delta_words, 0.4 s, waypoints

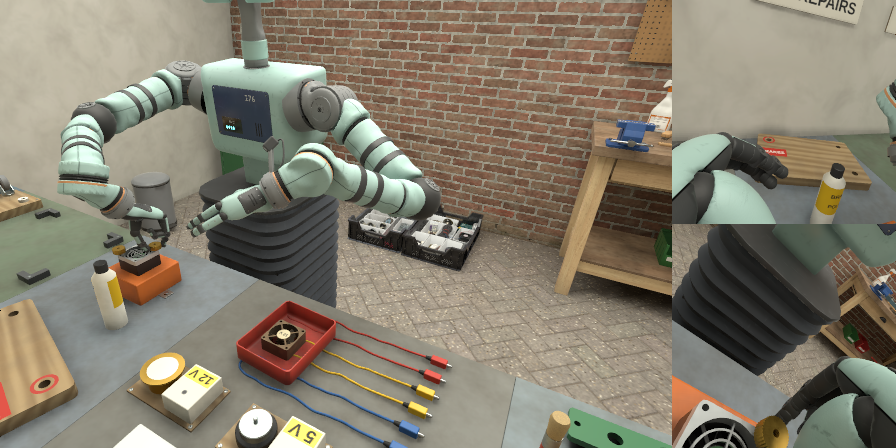R -378 444 752, 0 100 0, 73 0 68, 10, tips 13 24 104, 13 57 105, 5 36 61. L -214 326 651, -71 58 40, 49 0 87, 73, tips 13 4 105, 18 -82 106, 4 -82 105. Base. Camera 544, 1 45 89, 100 -3 0

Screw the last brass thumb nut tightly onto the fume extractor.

R left 1 down 1 cw 33 tipleft 1 close 10t502518494i503480493m500500496 L right 0t500500500i500499500m500500500 B500500500
